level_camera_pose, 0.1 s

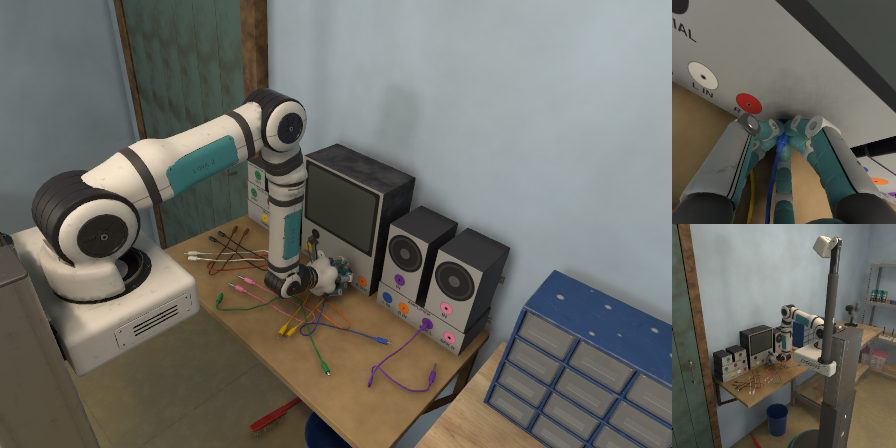R 76 806 966, 63 42 65, 60 28 -75, 14, tips 0 -13 145, 13 -4 145, 8 12 145, -10 14 147, -16 -6 146. Base. Camera 853, 4 55 83, 100 -7 0
R519701492563542565560528425014t500500500i500500500m500500500r500500500l500500500 B500500500

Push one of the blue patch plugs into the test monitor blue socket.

R518700491563542565560528425036t500487502i514495501m508510501r493509499l488497499
